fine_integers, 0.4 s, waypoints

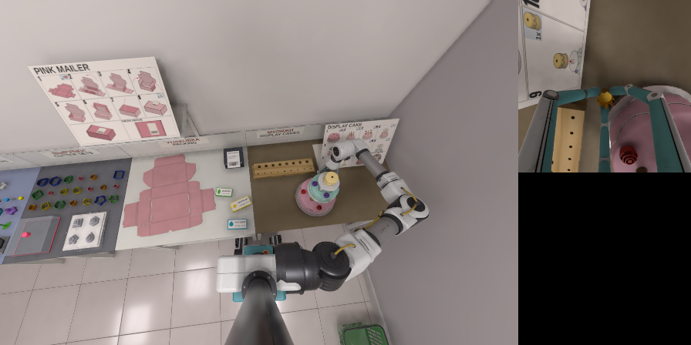R 516 -418 40, 0 0 -100, -97 26 0, 20, tips 0 -15 199, 14 9 199, -15 9 199. Base. Camera 49 -13 1108, 42 -1 -91, -3 -100 -1
51583,-41795,4002,19095,-24938,-4,2008,0,-1521,19874,1409,862,19896,-1528,872,19916,0,0,0

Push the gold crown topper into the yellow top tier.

51023,-41450,13166,18908,-24954,7,489,0,-333,19473,-97,-126,19293,-28,-28,19316,2,2,1
